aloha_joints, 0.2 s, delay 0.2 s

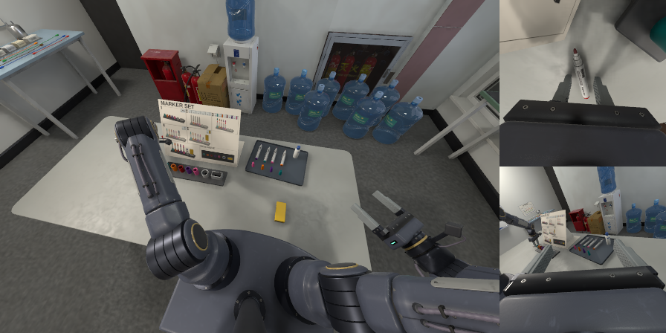R joints 68 8 0 136 65 84 33, 313 -279 288, 73 68 -11, 64 -73 -24, 110. L joints 35 60 -22 53 -19 50 86, 437 673 17, -16 30 -94, -88 -47 0, 39. Torso joints 498. Base. Head 14 56. Camera 41 18 760, 54 14 -83, 24 -97 0
[0.615, 1.052, -0.391, 0.920, -0.324, 0.881, 1.496, 0.36, 1.179, 0.142, 0.004, 2.370, 1.135, 1.459, 0.580, 1.00, 0.498, 0.000, 0.000, 0.000, 0.245, 0.977]

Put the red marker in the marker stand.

[0.615, 1.051, -0.391, 0.923, -0.324, 0.876, 1.496, 0.00, 1.179, 0.142, 0.004, 2.370, 1.135, 1.459, 0.580, 1.00, 0.498, 0.000, 0.000, 0.000, 0.243, 0.977]
